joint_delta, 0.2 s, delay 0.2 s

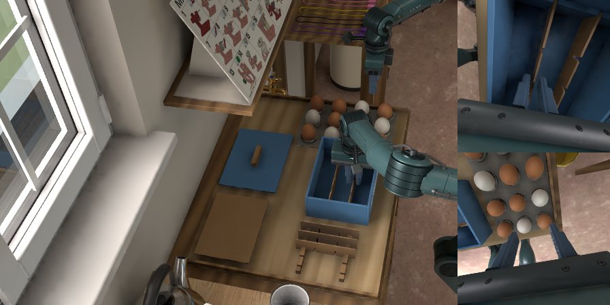R joints 121 74 -114 116 -81 91 -129, 384 -341 170, 0 0 -100, -18 -98 0, 53. L joints 101 -5 -116 75 -70 68 -28, 446 -80 57, -1 0 -100, 98 -19 -1, 14. Torso joints 398. Base. Camera 513 1111 1428, 15 -68 -72, -99 -10 -11

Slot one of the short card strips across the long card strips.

R501500501499501501500500 L565549536536533550391509 T499
